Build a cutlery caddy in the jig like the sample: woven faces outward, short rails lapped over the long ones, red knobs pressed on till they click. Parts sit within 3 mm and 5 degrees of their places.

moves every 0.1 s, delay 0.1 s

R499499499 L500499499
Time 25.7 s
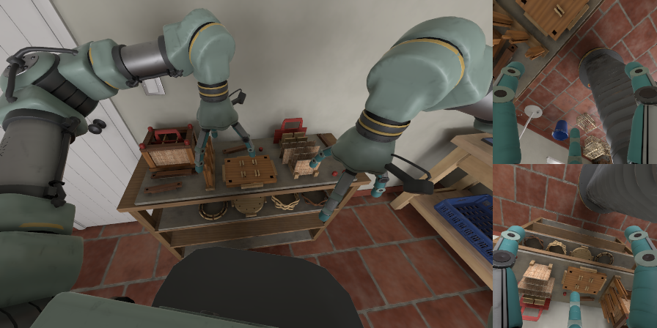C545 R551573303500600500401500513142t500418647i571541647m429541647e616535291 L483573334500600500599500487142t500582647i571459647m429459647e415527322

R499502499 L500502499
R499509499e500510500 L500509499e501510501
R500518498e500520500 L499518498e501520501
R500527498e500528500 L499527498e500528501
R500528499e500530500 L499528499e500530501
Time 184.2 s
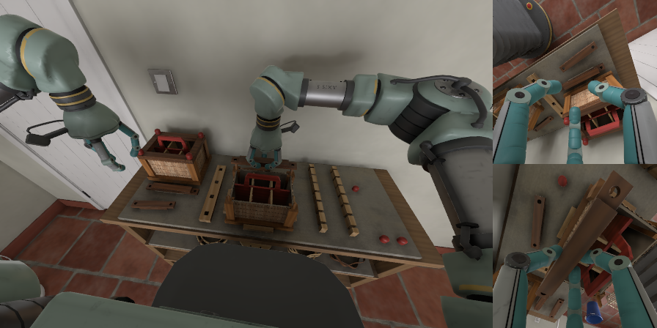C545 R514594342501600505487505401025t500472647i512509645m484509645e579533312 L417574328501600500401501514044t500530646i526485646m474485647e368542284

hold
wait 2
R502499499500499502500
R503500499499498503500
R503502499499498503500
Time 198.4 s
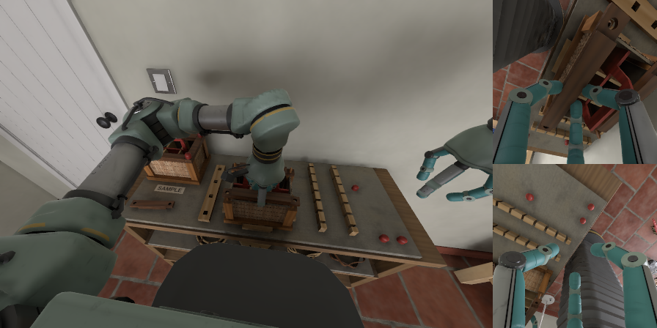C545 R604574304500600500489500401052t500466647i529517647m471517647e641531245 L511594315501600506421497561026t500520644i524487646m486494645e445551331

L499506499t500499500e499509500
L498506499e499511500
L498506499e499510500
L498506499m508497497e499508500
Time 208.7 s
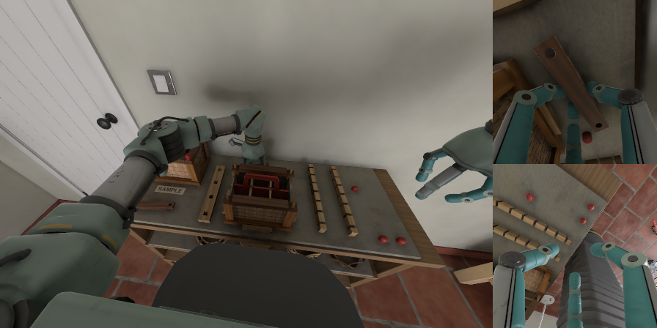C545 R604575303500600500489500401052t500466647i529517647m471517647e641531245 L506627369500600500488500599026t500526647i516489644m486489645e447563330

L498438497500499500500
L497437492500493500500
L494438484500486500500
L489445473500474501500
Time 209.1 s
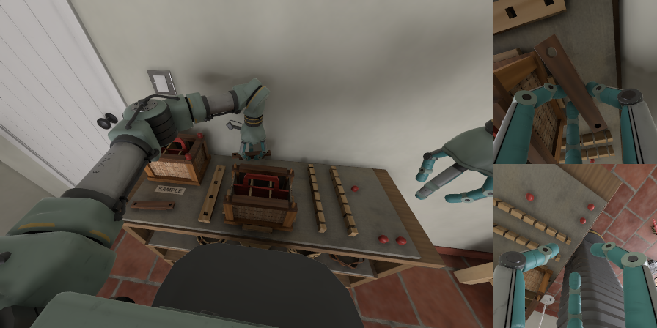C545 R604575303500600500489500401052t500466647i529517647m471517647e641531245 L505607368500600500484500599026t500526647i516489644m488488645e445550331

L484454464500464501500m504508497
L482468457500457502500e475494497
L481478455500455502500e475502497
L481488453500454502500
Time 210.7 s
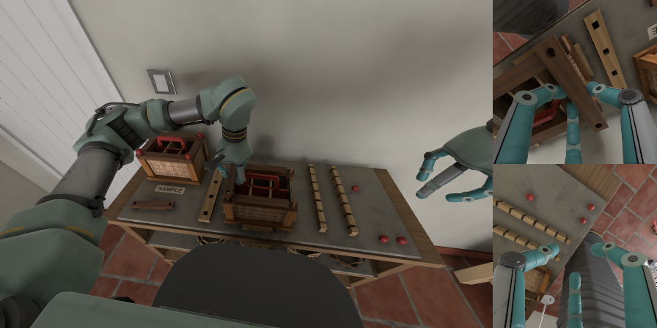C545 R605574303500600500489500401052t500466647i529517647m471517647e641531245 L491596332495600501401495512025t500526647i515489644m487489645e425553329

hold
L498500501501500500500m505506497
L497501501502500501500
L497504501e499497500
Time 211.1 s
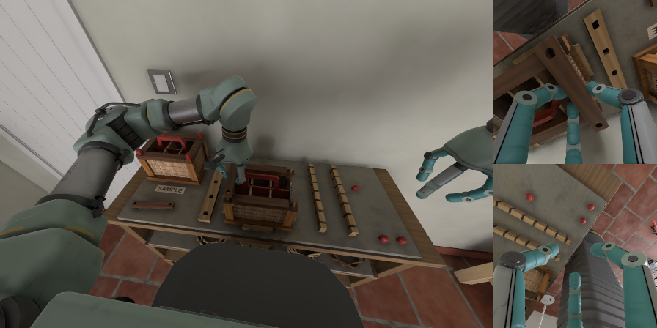C545 R605574303500600500489500401052t500466647i529517647m471517647e641531245 L491596332495600501401495512025t500526647i515489644m487489645e425553329

L497507500502499501500e498497500
L498508499
L498507498502500500500
L498504499502500499500
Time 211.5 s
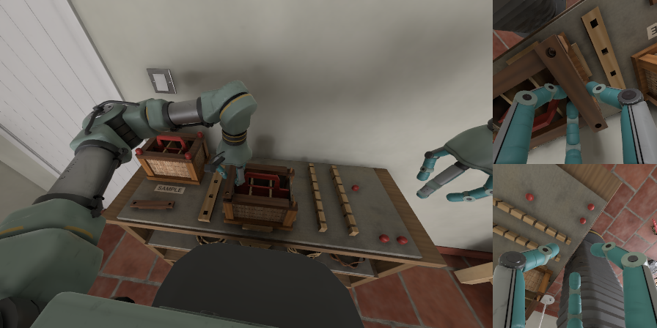C545 R605574303500600500489500401052t500466647i529517647m471517647e641531245 L490598332494600503401494511025t500526647i515489644m488489645e425552329

L498503500502500499500
L498503500
L499503500501500500500
L499502498
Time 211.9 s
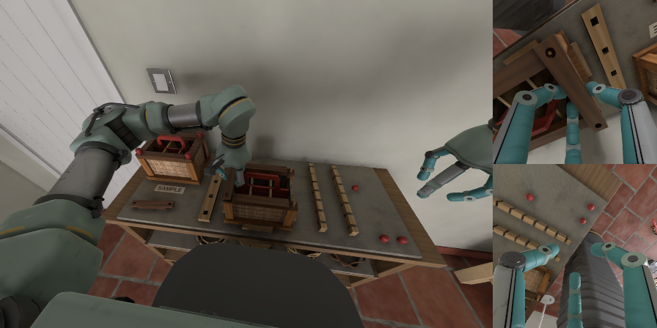C545 R605574304500600500489500401052t500466647i529517647m471517647e641531245 L490600332495600505401494511025t500526647i515489644m488489645e424553329

L499501497
L498501497i496504498m504508497
L498502497499500500500
L499503499497500500500
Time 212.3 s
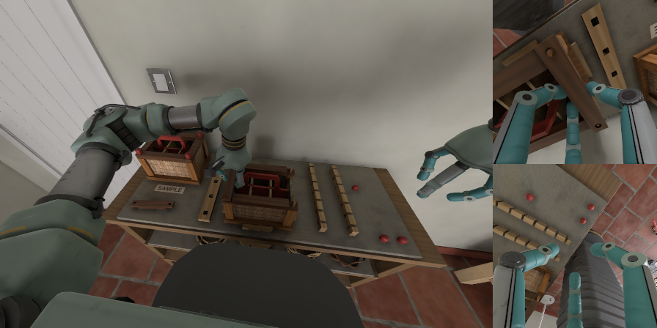C545 R605574303500600500489500401052t500466647i529517647m471517647e641531245 L490600332494600505401494511025t500526647i515489644m488489644e424554328

L499504499
L500504500497500500500
L500503500497500500500
L500502500
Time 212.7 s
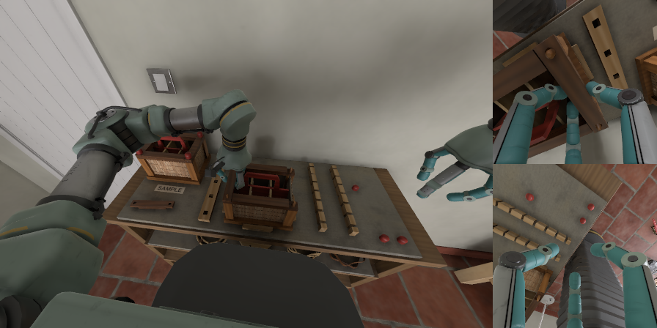C545 R605574303500600500489500401052t500466647i529517647m471517647e641531245 L490602332494600502401494511025t500526647i514489644m488489645e424555328

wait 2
Lt500492498i498504499m503506498
Lt500497499i500501499m501502499
Lt500501500i501500500m499500500
Lt500502500i502499500m498499500
Lt500503499i503498500m497499500
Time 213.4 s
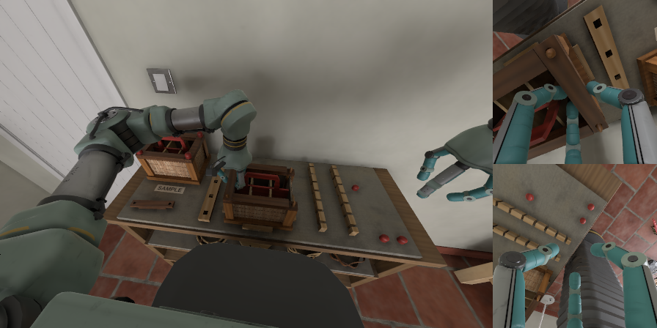C545 R605574304500600500489500401052t500466647i529517647m471517647e641531245 L490603332494600500401494511027t500528647i515488644m487488645e424555329

Lt500504499i504498500m496498500
Lt500506500i509496502m488495502
Lt500503500i509497502m488496501
Li508498502m490497501
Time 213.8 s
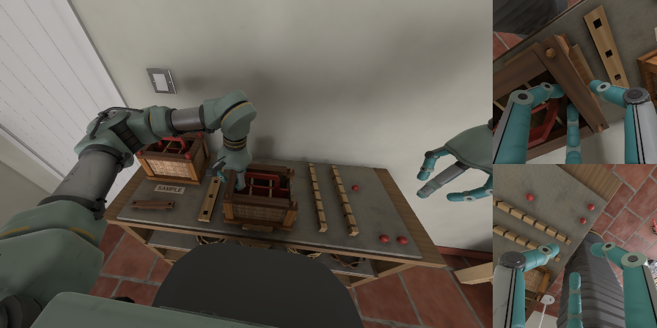C545 R605574304500600500489500401052t500466647i529517647m471517647e641531245 L490603332494600500401494511039t500533646i521485645m480485645e425556329

Lt500499500i505499501
Lm497500501
Li502500501
hold
Li501500500
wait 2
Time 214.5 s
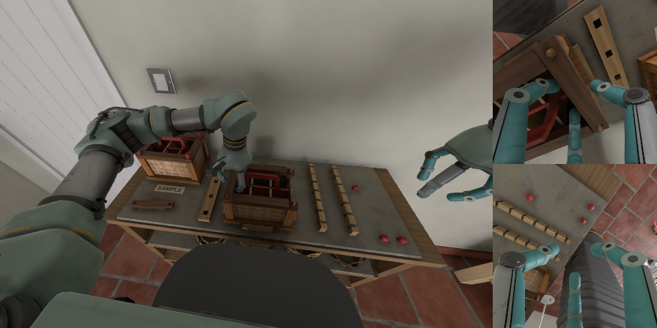C545 R605574303500600500489500401052t500466647i529517647m471517647e641531245 L490603332494600500401494511049t500532646i528484647m472484647e424556329

L499492499t500501500i501499500
L498484499
L496474499500502500500
L491471499500504500500
L479477498499511500500
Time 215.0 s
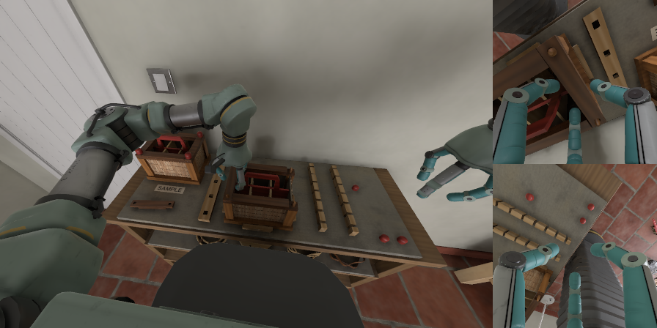C545 R605574303500600500489500401052t500466647i529517647m471517647e641531245 L490599332494600500401494512050t500533646i528483646m472484647e424553329

L464489496499519499500
L447505495498529499500
L435516494498535498500
L427524494498539498500
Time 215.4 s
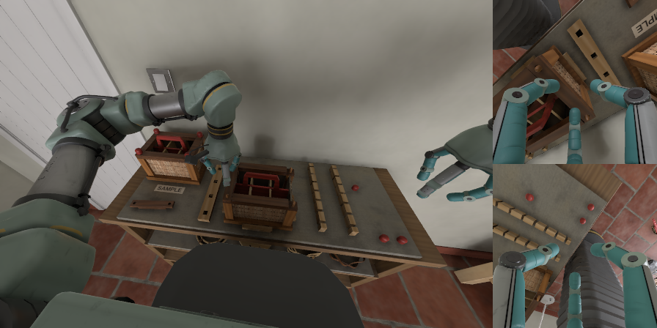C545 R604574303500600500489500401052t500466647i529517647m471517647e640531245 L480594332495600500405495530050t500533646i528483647m472484647e414548325

L424526493498541498500
L424527493499542499500
L424526492499542499500
L424527492499542499500
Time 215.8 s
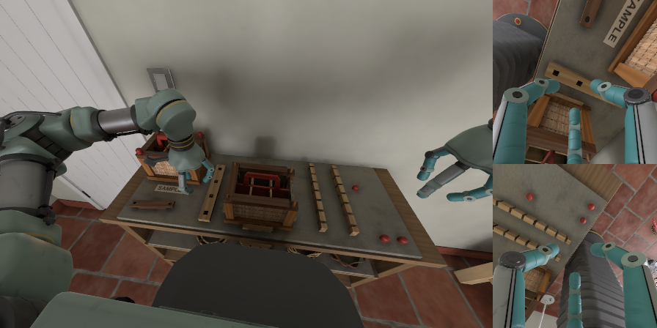C545 R605574303500600500489500401052t500466647i529517647m471517647e641531245 L456603330497600500429498570050t500533646i529483647m472484647e390550311

L425526493499542499500
L429525493499540499500
L436523494500537499500
L447523495500530499500
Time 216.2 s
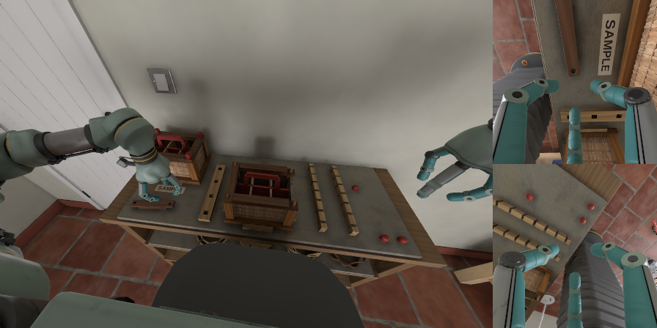C545 R605574304500600500489500401052t500466647i529517647m471517647e641531245 L431612328499600500470500595050t500533646i529483647m472484647e371552291

L460523496500523499500
L475521497500515500500
L487517498
L495510499
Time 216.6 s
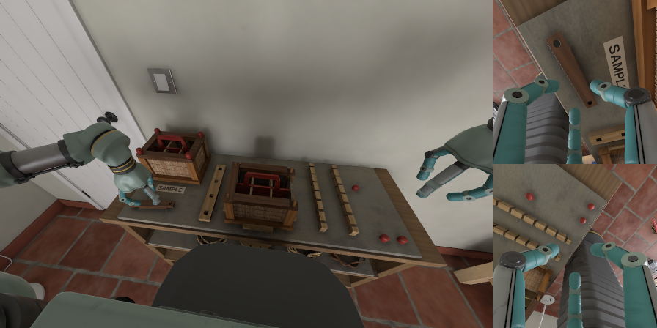C545 R605573304500600500489500401052t500466647i529517647m471517647e641531246 L415620327501600500500500600050t500533646i529483647m472484647e364554279

L499504499500501500500
hold
hold
hold
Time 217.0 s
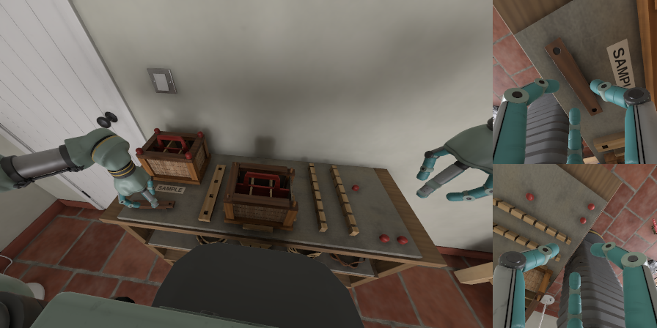C545 R605574304500600500489500401052t500466647i529517647m471517647e641531245 L414623326500600499503501600050t500533646i529483647m472484647e364554278

hold
hold
L501498499
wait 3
L501504499
L501509499
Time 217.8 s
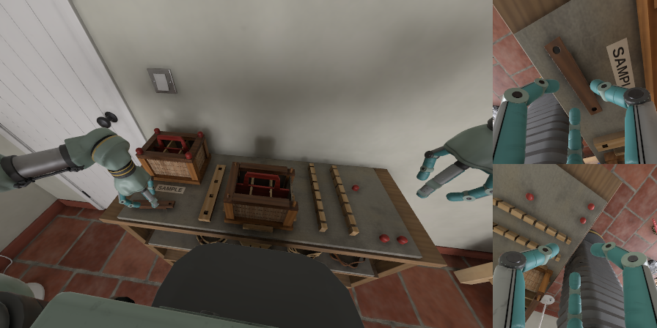C545 R605574304500600500489500401052t500466647i529517647m471517647e641531245 L414623326500600499503501600050t500533646i529483647m472484647e364554278

L500517499
L500521499
L499519499
L500514498
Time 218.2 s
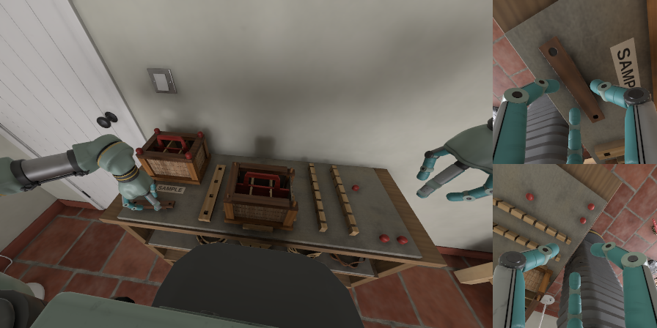C545 R605574304500600500489500401052t500466647i529517647m471517647e641531246 L414629327500600499503501600050t500533646i529483647m472484647e364556279

L500507498
hold
L500500499
hold
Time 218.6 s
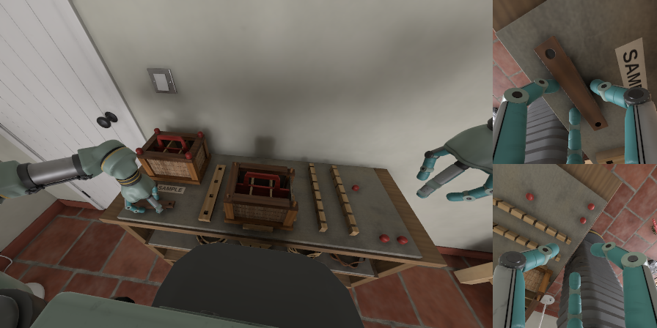C545 R605574304500600500489500401052t500466647i529517647m471517647e641531246 L414632326500600500503500600050t500533646i529483647m472484647e364557279

hold
Lt500496500i496503500m504503500
hold
Lt500496500m505503500
Lt500496500i496502500m505502500
Lt500496500i496502500m505502500
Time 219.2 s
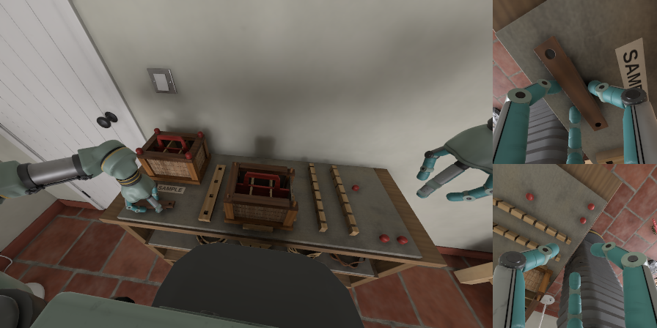C545 R605574304500600500489500401052t500466647i529517647m471517647e641531245 L414632326500600499503501600042t500530646i525486647m475486647e364557279

Lt500496500i496502500m505502500
Lt500501500i496502500m505503500
Lt500501500i496503500m500501500
Li495503500
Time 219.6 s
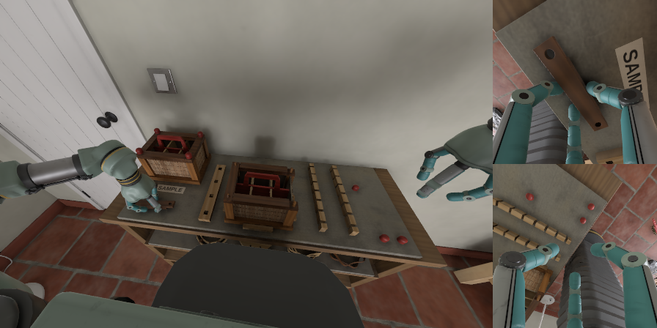C545 R605574304500600500489500401052t500466647i529517647m471517647e641531245 L414632326500600499503501600035t500527647i522487647m480487647e364557279

Li495503500
Li495503500
Li495504500
Lt500496499i496503498m505503498
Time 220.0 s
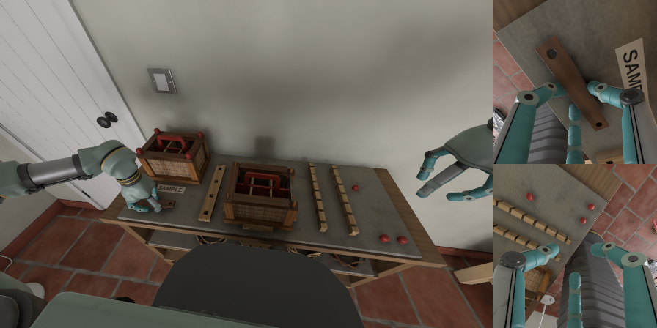C545 R605574304500600500489500401052t500466647i529517647m471517647e641531245 L414632326500600499503500600033t500529647i517489647m479488647e364557279

Lt500492497i493505495m509505496
Lt500489496i491507493m512507494
Li493507495m508506496
Li493507496m506505497
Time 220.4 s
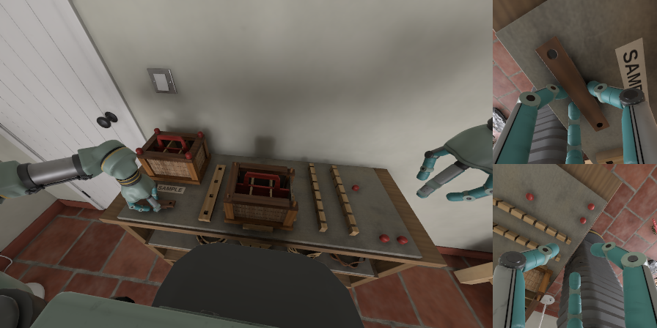C545 R605574304500600500489500401052t500466647i529517647m471517647e641531245 L414632326500600499503501600025t500528646i513490645m485490645e364557279

Li495507497m503505499
hold
hold
L500491499
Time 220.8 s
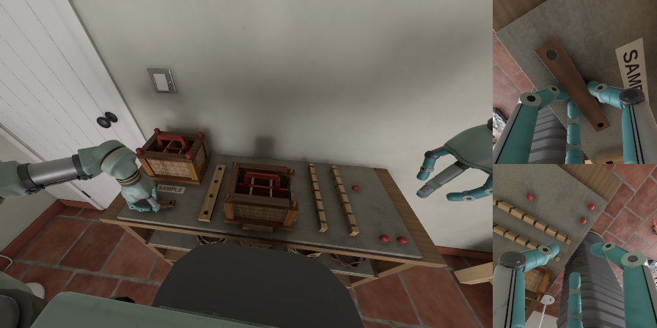C545 R605574304500600500489500401052t500466647i529517647m471517647e641531245 L414632326500600499503501600023t500528646i511490644m487490644e364557279

L500482499
L500465499
L500451499i497508498m502506498e498483498
L502439499
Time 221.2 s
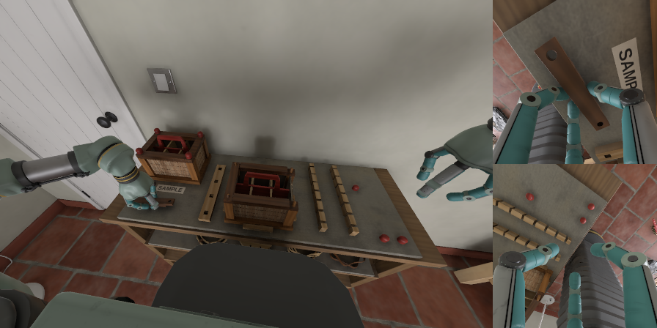C545 R605574304500600500489500401052t500466647i529517647m471517647e641531245 L414627326500600499503501600023t500528646i511490644m487490645e364556278

L505435499500502500500
L517436499500506500500
L529440500500512500500
L547448500500519500500
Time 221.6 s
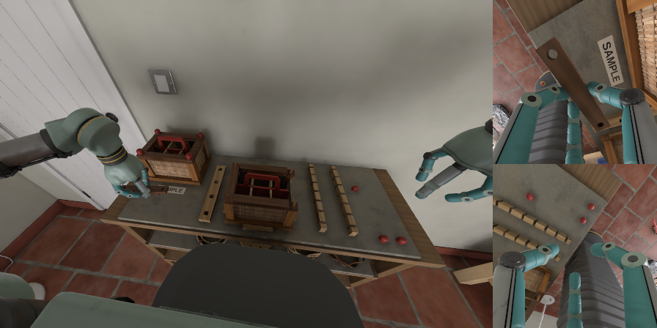C545 R605574304500600500489500401052t500466647i529517647m471517647e641531246 L416607326500600500505500600023t500528646i511490645m487491645e364550279

L559458499500524500500
L570470499500528499500i497509497m502507498
L576478499500530499500
L580486498500532499500e554483558
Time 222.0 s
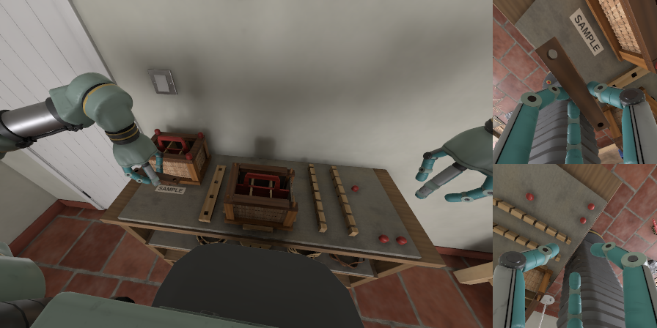C545 R605574304500600500489500401052t500466647i529517647m471517647e641531245 L434592327500600500530500595023t500528646i511491645m487491645e373544293

L581489498500532499500
L582491498500533498500
L582491499500533498500i498508497m501506498
L582492499501533498500
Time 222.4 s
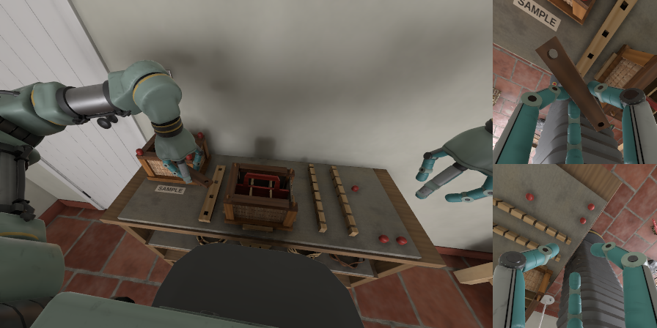C545 R605574304500600500489500401052t500466647i529517647m471517647e641531245 L461588326501600499563500578023t500528647i511491645m487491644e392538312

L582492499501533498500
L582492499501533498500
L582492499501533498500
L581492498501533498500
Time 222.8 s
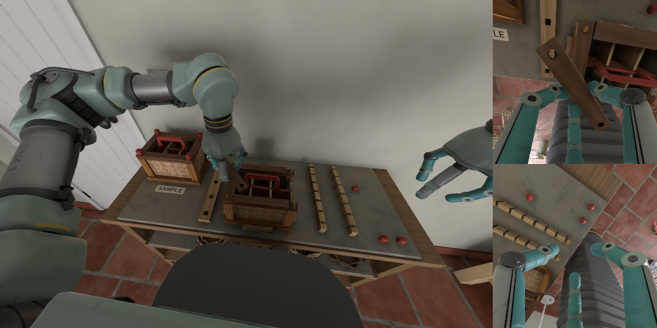C545 R605575304500600500489500401052t500466647i529517647m471517647e641531245 L490586326502600499588498547023t500528647i511491645m487491644e418534325

L580494498501533498500i499509498m500506499
L576500499501531498500
L569509499501528498500
L554521499502522498500
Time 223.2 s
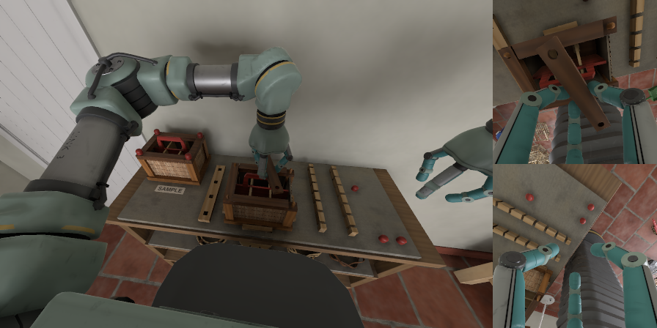C545 R604575303500600500489500401052t500466647i529517647m471517647e641531245 L517584326503600499599497510023t500529647i512492645m487492645e445530329

L537529499502516498500
L519529499
L507522499500504499500
L500512499
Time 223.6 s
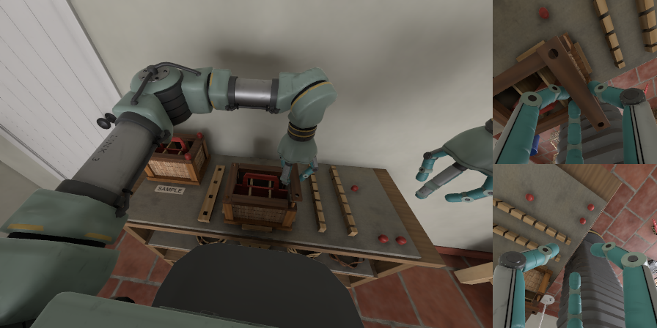C545 R604575304500600500489500401052t500466647i529517647m471517647e640531245 L533592326504600499599496488023t500529647i512492645m487492645e459534329

hold
hold
L499499499
hold
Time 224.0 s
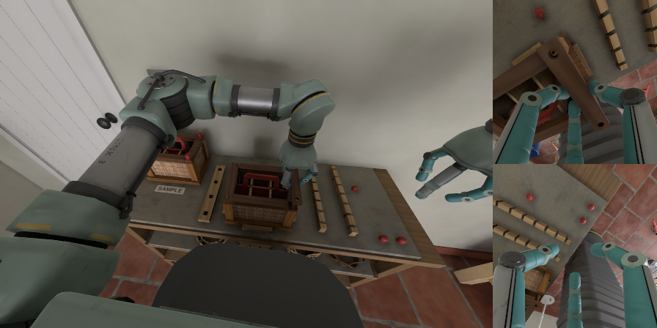C545 R604574303500600500489500401052t500466647i529517647m471517647e641531245 L533596326505600499599495487023t500529647i512492645m487492645e460536329

hold
Lt500488496i498508497m499506499
L497499499e500505501
hold
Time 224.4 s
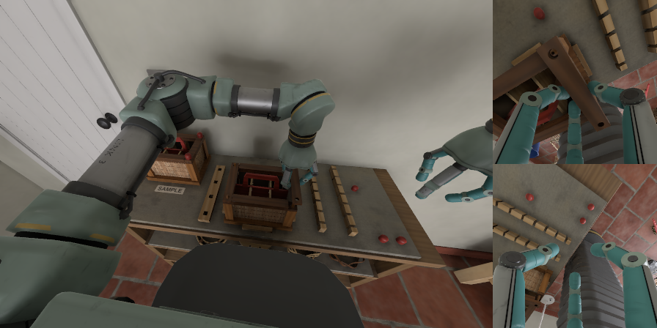C545 R604575303500600500489500401052t500466647i529517647m471517647e641531245 L533596326505600499599495487023t500529647i512492645m487492645e460536329

hold
hold
hold
L498499500498501499500
L497501501495501498500
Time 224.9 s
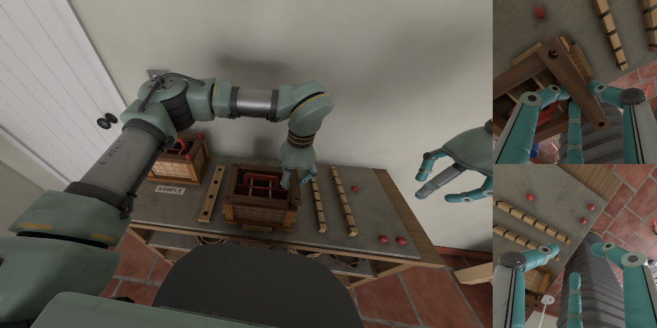C545 R604575303500600500489500401052t500466647i529517647m471517647e641531245 L533596326505600499599495487023t500529647i511492645m487492645e460538329

L497504501
L497506500
L498507499498500500500
L499507499
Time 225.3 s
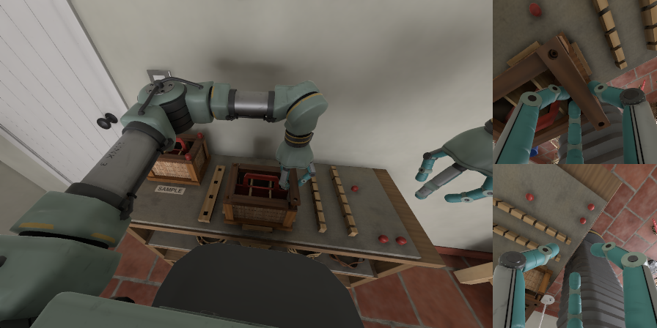C545 R604575303500600500489500401052t500466647i529517647m471517647e641531245 L533598327506600494599493487023t500529647i511492645m487492645e459540330

L500505498498500500500
L500503498
L499502498499500500500
L499502498499500500500
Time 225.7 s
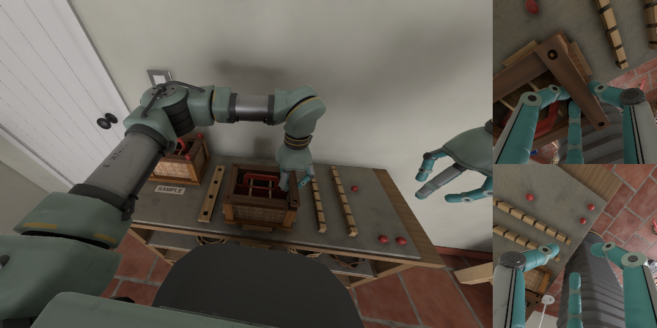C545 R604575303500600500489500401052t500466647i529517647m471517647e641531245 L533600327506600492599493487023t500529647i511492645m487492645e459542330

L499502500
L499502501
L499502501501500500500
L499502500502500500500
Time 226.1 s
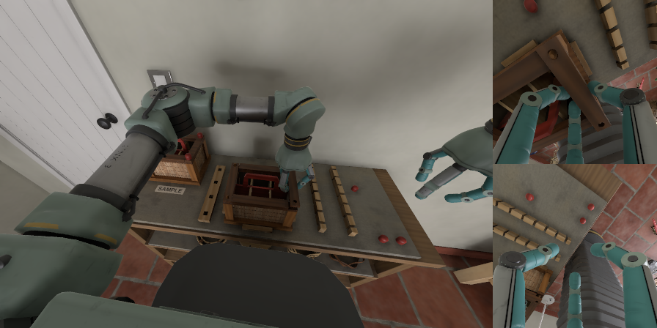C545 R604575303500600500489500401052t500466647i529517647m471517647e641531245 L533601327506599491599493487023t500529647i511492645m487492645e459542330

L499503499503500500500
L499503498503500500500
L498503498503500499500
L498503498503500499500
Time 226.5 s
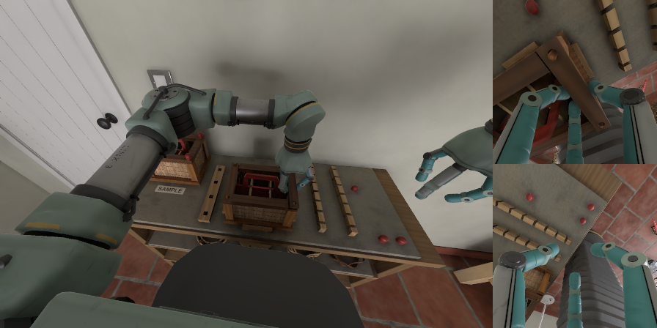C545 R604575303500600500489500401052t500466647i529517647m471517647e641531245 L533603327506600494599494487023t500529647i511492645m487492645e459543330

hold
L498500498
hold
hold
